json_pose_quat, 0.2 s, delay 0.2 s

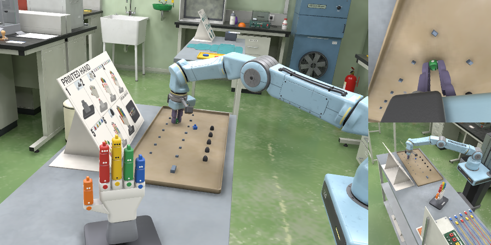R 699 -374 921, 9 -7 -99, -63 -77 0, 15. Base. Camera 454 917 1430, 15 -92 -37, -98 -18 7
{"arm": {"position": [0.699, -0.374, 0.921], "rotation": [0.019, 0.940, -0.335, 0.053], "gripper": 0.015}, "base": [0.000, 0.000, 0.000]}

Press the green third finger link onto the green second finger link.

{"arm": {"position": [0.697, -0.327, 0.953], "rotation": [0.017, 0.924, -0.379, 0.049], "gripper": 0.000}}
